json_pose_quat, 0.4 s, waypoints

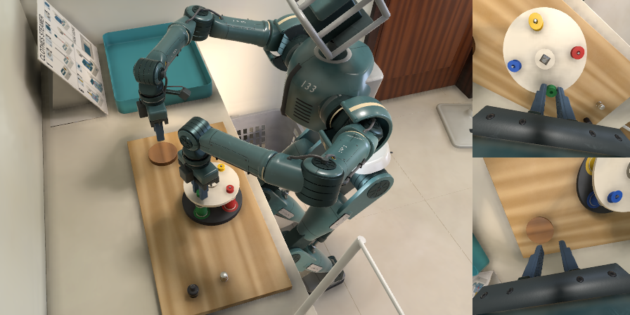R 528 -27 154, 1 0 -100, -2 100 0, 31. L 466 193 125, 0 0 -100, -35 94 0, 19. Base. Camera 602 914 1045, -21 -64 -74, -95 31 0
{"right": {"position": [0.528, -0.027, 0.154], "rotation": [0.004, -0.008, 1.000, 0.001], "gripper": 0.031}, "left": {"position": [0.466, 0.193, 0.125], "rotation": [0.001, -0.175, 0.984, 0.000], "gripper": 0.019}, "base": [0.000, 0.000, 0.000]}

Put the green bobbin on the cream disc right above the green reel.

{"left": {"position": [0.466, 0.193, 0.113], "rotation": [0.002, -0.175, 0.984, 0.000], "gripper": 0.014}}
